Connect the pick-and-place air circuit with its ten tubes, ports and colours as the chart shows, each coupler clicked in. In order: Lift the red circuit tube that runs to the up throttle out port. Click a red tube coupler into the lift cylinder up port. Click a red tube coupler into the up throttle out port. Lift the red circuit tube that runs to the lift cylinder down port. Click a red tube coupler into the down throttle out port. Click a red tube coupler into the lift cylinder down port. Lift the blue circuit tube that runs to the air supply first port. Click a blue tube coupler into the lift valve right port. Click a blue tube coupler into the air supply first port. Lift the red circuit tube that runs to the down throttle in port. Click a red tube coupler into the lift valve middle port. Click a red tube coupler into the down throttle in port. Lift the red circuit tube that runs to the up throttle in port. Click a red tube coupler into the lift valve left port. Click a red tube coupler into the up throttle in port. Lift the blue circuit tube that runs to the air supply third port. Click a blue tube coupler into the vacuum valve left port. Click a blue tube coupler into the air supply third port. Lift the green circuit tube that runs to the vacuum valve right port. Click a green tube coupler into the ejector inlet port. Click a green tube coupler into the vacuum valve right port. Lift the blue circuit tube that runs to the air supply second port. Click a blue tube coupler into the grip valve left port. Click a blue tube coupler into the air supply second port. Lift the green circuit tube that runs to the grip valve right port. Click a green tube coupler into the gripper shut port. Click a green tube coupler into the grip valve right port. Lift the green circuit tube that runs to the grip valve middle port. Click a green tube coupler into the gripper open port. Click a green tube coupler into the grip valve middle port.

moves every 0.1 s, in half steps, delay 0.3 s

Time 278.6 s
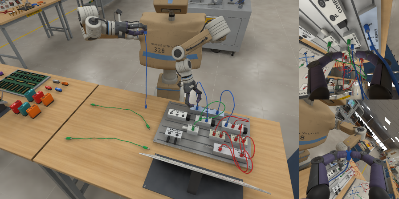C543 R492584459595520525532437429006t500487629i500510630e415595496 L557683434532588464571503570030t500523630i500477631e575586462

hold
hold
hold
hold
hold
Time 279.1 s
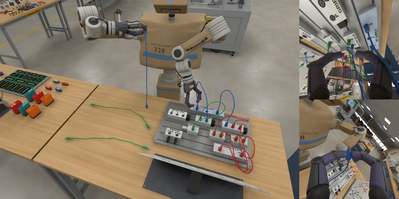C543 R492584459595520525532437429006t500487629i500510630e415595496 L557683434532588464571503570030t500523630i500477631e575586462

hold
hold
hold
hold
hold
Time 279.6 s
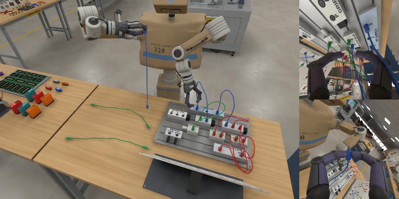C543 R492584459595520525532437429006t500487629i500510630e415595496 L557683434532588464571503570030t500523630i500477631e575586462

hold
hold
hold
L487480500e482482518
L467460499500502500500e471470530
